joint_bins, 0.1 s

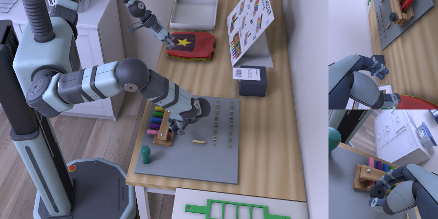R joints 120 14 8 84 -25 -58 -113, 469 -159 877, 0 0 -100, -59 81 0, 21, tips 13 23 104, 20 56 105, 5 55 105, -8 36 46. L joints 152 74 17 125 26 9 -121, 479 306 932, 46 26 -85, -50 87 0, 40, tips 13 -13 104, 20 -66 106, 5 -66 105, -8 -34 55. Torso joints 711. Base. Camera 379 -1062 1908, 4 70 -71, 100 -9 -4

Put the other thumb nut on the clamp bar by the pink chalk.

133 117 122 137 123 126 113 18 128 128 128 128 128 128 128 128 128 128 128 128 128 128 128 128 128 128 128 127 128 128 128 128 128 128 128 128 128 128 128 128 128 128 128 128
